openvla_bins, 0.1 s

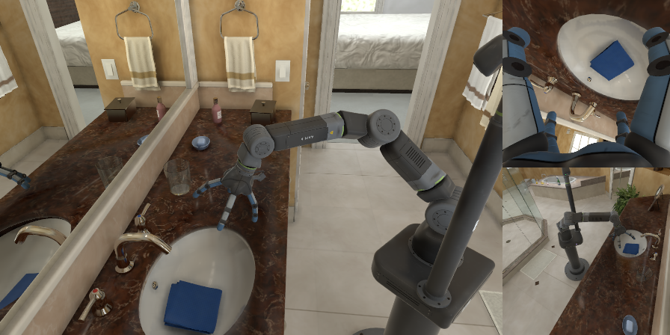R -82 126 1046, -40 79 46, -9 47 -88, 150, tips 0 -99 139, 99 0 139, 0 99 139, -98 0 139. Camera 1684, -3 -84 -54

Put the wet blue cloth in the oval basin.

done
